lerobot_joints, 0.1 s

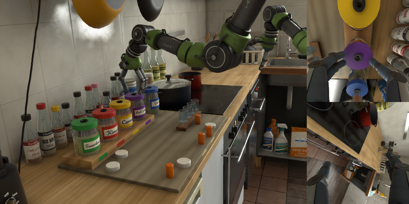R joints 37 -21 141 0 -111 -2, 352 -423 229, 61 -44 -65, 53 -38 76, 126, tips 0 -75 146, 12 74 147, -12 74 147. L joints -6 23 84 -8 -68 -168, 669 172 164, 0 0 -100, 99 10 0, 55, tips 0 36 145, 12 -37 147, -12 -35 147. Torso joints 816. Base. Camera -113 1100 460, 57 -77 -28, -81 -58 -6
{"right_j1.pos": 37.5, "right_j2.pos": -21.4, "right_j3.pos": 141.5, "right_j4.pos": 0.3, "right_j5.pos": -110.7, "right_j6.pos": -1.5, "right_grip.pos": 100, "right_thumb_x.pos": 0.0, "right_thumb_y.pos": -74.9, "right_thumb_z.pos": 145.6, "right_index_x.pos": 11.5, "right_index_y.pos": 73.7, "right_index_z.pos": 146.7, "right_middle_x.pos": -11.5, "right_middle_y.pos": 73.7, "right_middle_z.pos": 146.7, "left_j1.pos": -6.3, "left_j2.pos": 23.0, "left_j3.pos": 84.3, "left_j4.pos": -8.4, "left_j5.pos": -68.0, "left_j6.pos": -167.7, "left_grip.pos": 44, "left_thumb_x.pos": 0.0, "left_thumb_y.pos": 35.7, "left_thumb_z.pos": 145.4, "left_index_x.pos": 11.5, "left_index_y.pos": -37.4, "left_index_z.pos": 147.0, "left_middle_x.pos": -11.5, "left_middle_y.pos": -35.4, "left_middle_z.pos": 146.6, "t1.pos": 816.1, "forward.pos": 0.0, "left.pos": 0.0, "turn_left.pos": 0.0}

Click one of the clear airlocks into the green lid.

{"right_j1.pos": 37.5, "right_j2.pos": -21.4, "right_j3.pos": 141.5, "right_j4.pos": 0.3, "right_j5.pos": -110.7, "right_j6.pos": -1.5, "right_grip.pos": 100, "right_thumb_x.pos": 0.0, "right_thumb_y.pos": -74.8, "right_thumb_z.pos": 145.6, "right_index_x.pos": 11.5, "right_index_y.pos": 73.6, "right_index_z.pos": 146.7, "right_middle_x.pos": -11.5, "right_middle_y.pos": 73.6, "right_middle_z.pos": 146.8, "left_j1.pos": -6.3, "left_j2.pos": 23.0, "left_j3.pos": 84.3, "left_j4.pos": -8.4, "left_j5.pos": -68.0, "left_j6.pos": -167.6, "left_grip.pos": 38, "left_thumb_x.pos": 0.0, "left_thumb_y.pos": 32.2, "left_thumb_z.pos": 145.4, "left_index_x.pos": 11.5, "left_index_y.pos": -32.4, "left_index_z.pos": 147.0, "left_middle_x.pos": -11.5, "left_middle_y.pos": -31.4, "left_middle_z.pos": 146.6, "t1.pos": 816.1, "forward.pos": 0.0, "left.pos": 0.0, "turn_left.pos": 0.0}
